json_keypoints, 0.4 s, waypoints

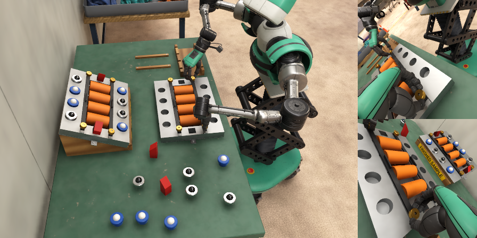R 433 -9 55, 0 0 -100, 84 55 0, 19, tips 15 31 124, 24 65 125, 6 65 125, -10 42 56, -22 42 51. L 431 335 55, 2 0 -100, 28 96 0, 19, tips 14 -31 124, 24 -65 125, 6 -66 125, -10 -42 57, -22 -41 51. Base. Camera 657 1311 1061, -8 -71 -70, -99 12 0
{"right": {"points": [433.5, -9.4, 174.6, 417.1, -20.1, 54.7, 449.7, 1.1, 54.6], "thumb": [15.1, 31.2, 124.0], "index": [23.9, 65.4, 125.4], "middle": [6.5, 64.7, 124.7], "ring": [-10.4, 42.0, 56.5], "little": [-21.8, 41.7, 51.3]}, "left": {"points": [429.4, 335.6, 174.8, 436.8, 354.0, 54.8, 425.8, 316.5, 54.8], "thumb": [13.9, -31.5, 124.1], "index": [24.0, -65.4, 125.3], "middle": [6.3, -65.8, 124.7], "ring": [-9.6, -41.8, 56.6], "little": [-21.8, -41.3, 51.3]}, "base": [0.0, 0.0, 0.000]}

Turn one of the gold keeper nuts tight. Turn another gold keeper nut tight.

{"right": {"points": [431.4, -8.0, 174.1, 420.3, -5.4, 54.0, 444.5, -10.4, 54.2], "thumb": [14.9, 31.4, 124.0], "index": [23.8, 65.2, 125.4], "middle": [6.5, 64.5, 124.7], "ring": [-9.7, 41.4, 57.0], "little": [-21.0, 40.8, 51.8]}, "left": {"points": [431.3, 334.4, 174.4, 443.3, 339.8, 54.5, 421.7, 327.9, 54.3], "thumb": [13.6, -32.1, 124.2], "index": [23.7, -65.4, 125.2], "middle": [6.3, -65.5, 124.6], "ring": [-10.2, -42.3, 56.1], "little": [-21.2, -40.6, 51.8]}, "base": [-0.1, 0.1, 0.000]}
